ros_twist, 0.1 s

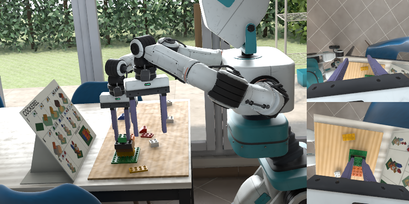R 533 23 103, 0 0 -100, 100 -8 0, 31. L 424 280 220, 0 0 -100, 99 16 0, 76. Base. Camera 387 1606 733, 1 -95 -30, -100 1 -7

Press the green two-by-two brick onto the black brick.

right_twist: {linear: {x: -0.007, y: -0.005, z: -0.017}, angular: {x: 0.00, y: 0.00, z: 0.00}}
right_gripper: {position: 0.000}
left_twist: {linear: {x: 0.000, y: 0.000, z: 0.000}, angular: {x: 0.00, y: 0.00, z: 0.00}}
left_gripper: {position: 0.076}
cmd_vel: {linear: {x: 0.000, y: 0.000}, angular: {z: 0.00}}
